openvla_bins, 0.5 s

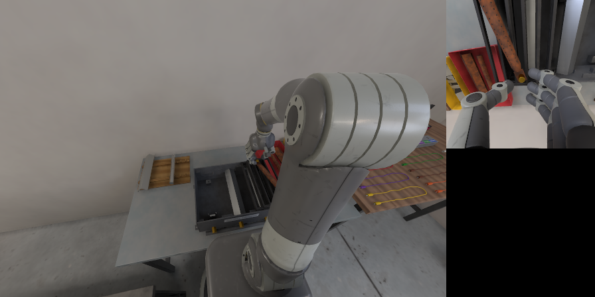R 183 41 770, 7 62 78, -100 8 2, 27, tips 0 -26 176, 30 24 178, 0 24 178, -30 24 178. Base. Camera 789, 0 -70 -72

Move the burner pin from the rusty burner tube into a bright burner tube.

128 130 130 128 128 128 45 128 128 128 128 128 128 128 128 128 128 128 128 128 128 128
